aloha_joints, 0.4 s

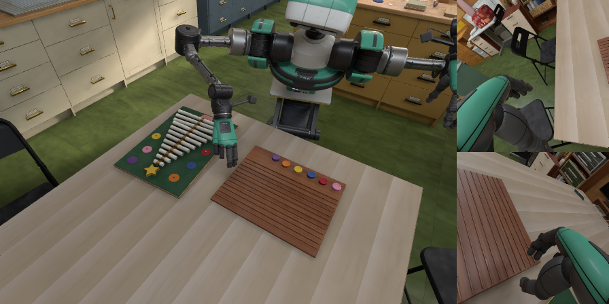R joints 126 64 -113 111 77 -44 31, 595 -202 103, 7 4 -100, 92 39 8, 38, tips 15 21 124, 23 74 125, 6 74 125, -10 40 65, -21 39 59. L joints 117 86 -58 119 86 -99 40, 454 366 318, 0 0 -100, -98 -18 0, 96, tips 15 12 123, 21 -106 124, 4 -106 125, -13 -107 122, -28 -104 102. Torso joints 127. Base. Camera 1214 -52 760, -69 -17 -70, -26 97 2
[2.035, 1.502, -1.010, 2.070, 1.496, -1.728, 0.699, 1.00, 0.015, 0.012, 0.123, 0.021, -0.106, 0.124, 0.004, -0.106, 0.125, -0.013, -0.107, 0.122, -0.028, -0.104, 0.102, 2.203, 1.121, -1.966, 1.934, 1.338, -0.773, 0.538, 0.39, 0.015, 0.021, 0.124, 0.023, 0.074, 0.125, 0.006, 0.074, 0.125, -0.010, 0.040, 0.065, -0.021, 0.039, 0.059, 0.127, 0.000, 0.000, 0.000]

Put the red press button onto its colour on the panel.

[2.029, 1.506, -1.015, 2.074, 1.494, -1.719, 0.699, 1.00, 0.015, 0.012, 0.123, 0.021, -0.106, 0.124, 0.004, -0.106, 0.125, -0.013, -0.107, 0.122, -0.028, -0.104, 0.102, 2.178, 0.873, -1.939, 2.007, 1.121, -0.910, 1.016, 0.41, 0.015, 0.020, 0.125, 0.023, 0.073, 0.125, 0.007, 0.074, 0.125, -0.010, 0.040, 0.065, -0.021, 0.039, 0.060, 0.129, 0.000, 0.000, 0.000]
